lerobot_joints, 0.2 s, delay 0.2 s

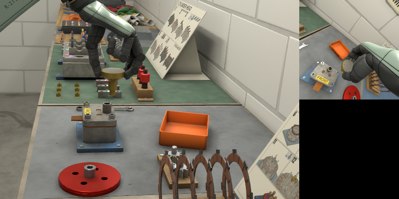R joints -14 7 123 8 -93 -10, 542 162 193, 0 0 -100, 89 45 0, 47, tips 20 23 148, 31 89 150, 8 89 149, -14 51 67. Torso joints 771. Camera 911 -761 452, -27 91 -31, 95 30 5
{"j1.pos": -13.9, "j2.pos": 6.6, "j3.pos": 122.7, "j4.pos": 7.7, "j5.pos": -93.1, "j6.pos": -10.1, "grip.pos": 41, "thumb_x.pos": 20.2, "thumb_y.pos": 23.2, "thumb_z.pos": 148.4, "index_x.pos": 31.2, "index_y.pos": 88.8, "index_z.pos": 149.7, "middle_x.pos": 7.5, "middle_y.pos": 89.3, "middle_z.pos": 149.3, "ring_x.pos": -13.7, "ring_y.pos": 51.0, "ring_z.pos": 67.4, "t1.pos": 771.0}

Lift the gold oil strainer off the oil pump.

{"j1.pos": -4.7, "j2.pos": 6.3, "j3.pos": 110.7, "j4.pos": 13.0, "j5.pos": -82.2, "j6.pos": -19.9, "grip.pos": 28, "thumb_x.pos": 24.0, "thumb_y.pos": 65.9, "thumb_z.pos": 134.0, "index_x.pos": 28.6, "index_y.pos": 64.9, "index_z.pos": 143.6, "middle_x.pos": 7.0, "middle_y.pos": 66.4, "middle_z.pos": 141.3, "ring_x.pos": -13.7, "ring_y.pos": 51.0, "ring_z.pos": 67.3, "t1.pos": 770.9}
